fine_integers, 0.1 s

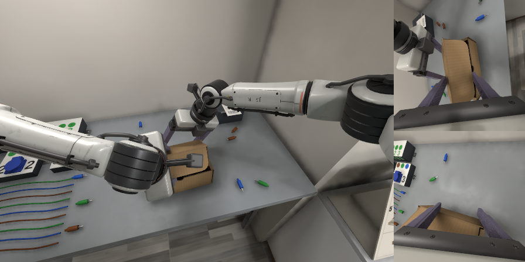R 565 54 58, 12 42 -90, 33 -87 -36, 113. L 435 73 122, 55 -5 -83, -82 -22 -53, 79. Base. Camera 150 -1 552, 70 -1 -72, -2 -100 0
56459,5392,5752,-26878,-4227,-2651,11265,43465,7344,12241,-21201,17176,-6834,7883,0,0,0

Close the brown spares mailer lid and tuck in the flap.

56209,5529,5610,-26896,-4220,-2589,11229,44089,7413,12038,-20928,16918,-7097,8881,17,9,3
